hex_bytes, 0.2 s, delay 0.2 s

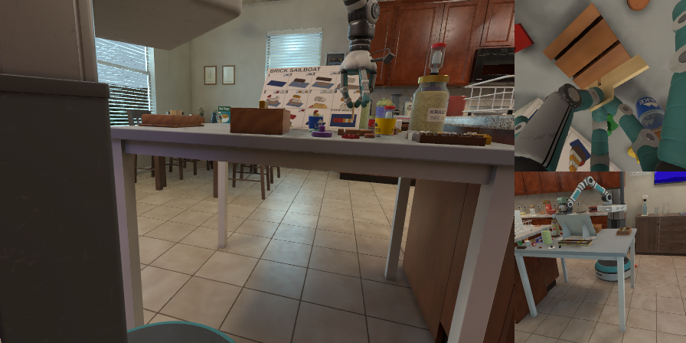R 300 -50 842, 0 100 1, -94 0 35, 2, tips 0 -7 146, 100 -32 139, 6 8 148, -6 7 148, -96 -31 142. Base. Camera 888, 1 21 98, 100 -3 0

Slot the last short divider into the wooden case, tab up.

84AAAD7637F98049B4FFF8008008007E980B80F7FD7FE80C800800800800800800800800800
